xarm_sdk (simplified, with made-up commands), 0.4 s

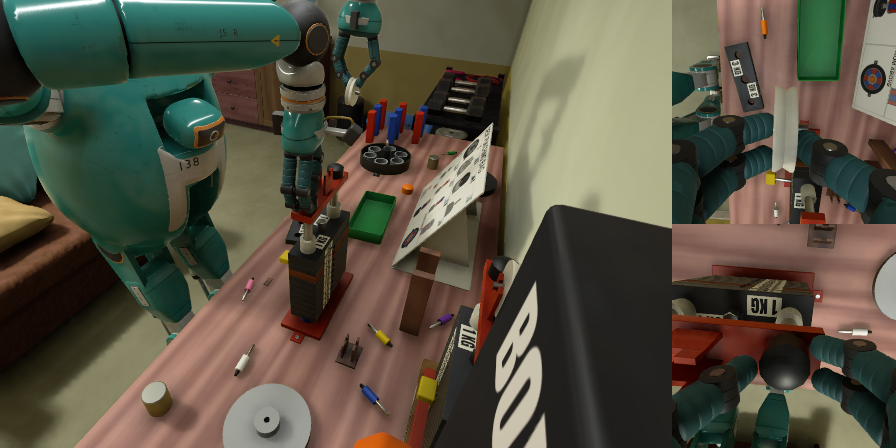R 460 -122 313, 1 5 -100, 12 -99 -5, 32, tips 0 -25 146, 12 24 147, -12 25 147. L 413 214 411, -4 0 -100, 100 -1 -4, 9, tips 0 13 146, 12 -12 146, -12 -12 146. Base. Camera 675 -569 623, -28 75 -60, 93 37 4
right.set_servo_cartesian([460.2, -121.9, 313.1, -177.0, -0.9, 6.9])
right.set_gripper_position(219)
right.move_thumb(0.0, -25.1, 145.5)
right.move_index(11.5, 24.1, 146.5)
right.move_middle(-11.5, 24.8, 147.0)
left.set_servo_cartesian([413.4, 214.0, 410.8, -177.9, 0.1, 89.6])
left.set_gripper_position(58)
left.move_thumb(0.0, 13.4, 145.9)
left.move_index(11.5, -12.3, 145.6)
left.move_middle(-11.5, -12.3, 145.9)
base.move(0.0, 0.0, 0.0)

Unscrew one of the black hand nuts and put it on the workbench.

right.set_servo_cartesian([460.8, -121.7, 314.3, -177.0, -0.9, 5.9])
right.set_gripper_position(181)
right.move_thumb(0.0, -21.2, 145.5)
right.move_index(11.5, 20.1, 146.5)
right.move_middle(-11.5, 19.8, 147.0)
left.set_servo_cartesian([413.4, 213.9, 412.2, -178.0, 0.1, 89.6])
left.set_gripper_position(0)
left.move_thumb(0.0, -1.5, 139.8)
left.move_index(11.5, -0.2, 140.3)
left.move_middle(-11.5, -0.3, 140.9)
base.move(-0.1, 0.1, 0.0)
